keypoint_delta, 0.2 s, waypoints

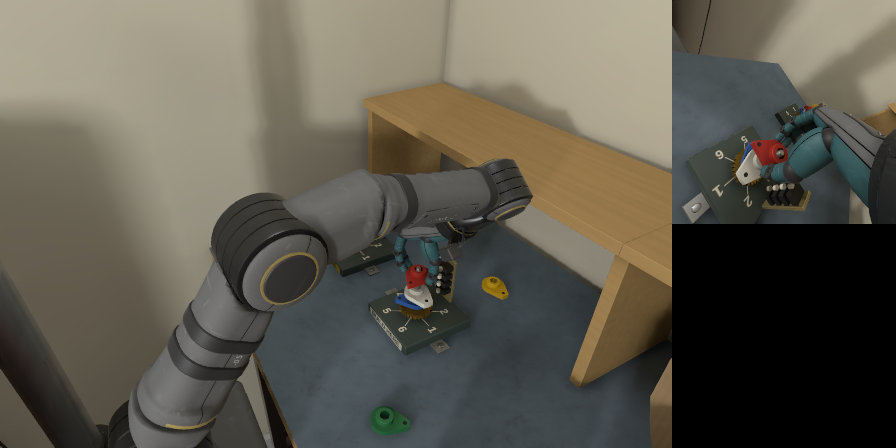R 107 474 571, -2 100 2, -68 -3 73, 34, tips 13 10 105, 20 56 105, 6 57 105. Base. Camera 584, -2 55 83, 100 4 0

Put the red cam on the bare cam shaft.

R500518500489500511510501489t501514499i499495499m500495498 B500500500
